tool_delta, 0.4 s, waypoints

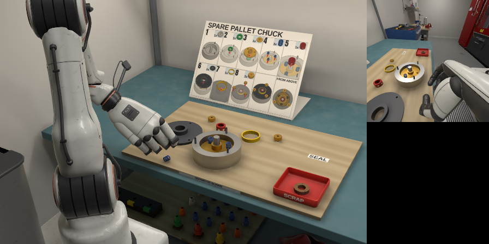R -91 698 1137, 39 86 34, 67 -1 -75, 16, tips 24 40 154, 24 93 156, 9 62 106, -14 57 94, -30 55 85. Base. Camera 776, -3 49 87, 100 6 0

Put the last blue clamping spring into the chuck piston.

R465501556499498502499t500500500i500500500m500500500r500500500l500500500 B500500500
